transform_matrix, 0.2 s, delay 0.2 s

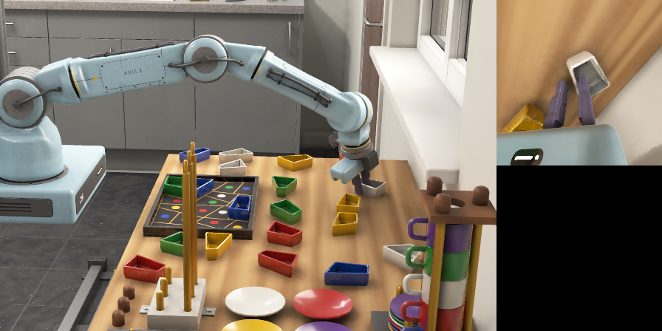R 813 53 26, 25 24 -94, 67 66 34, 17. Base. Camera 633 -1724 678, -5 94 -33, 100 5 1
matrix: -0.699 0.671 0.248 0.813 0.715 0.657 0.236 0.053 -0.005 0.343 -0.939 0.026; gripper: 0.017
base: 0.000 0.000 0.000

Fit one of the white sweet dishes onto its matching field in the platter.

matrix: -0.705 0.665 0.246 0.813 0.709 0.663 0.238 0.053 -0.005 0.343 -0.939 0.026; gripper: 0.000
